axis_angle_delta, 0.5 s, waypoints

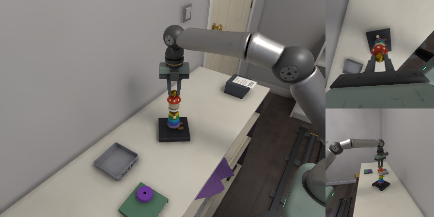R 649 106 224, -1 0 -100, -81 -58 1, 25. Camera 243 680 701, 49 -60 -63, -79 -62 -2

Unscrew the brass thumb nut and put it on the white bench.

position: 0.2 -0.1 0.2; rotation: 0.01 -0.01 1.00 63.0; gripper: 1.4
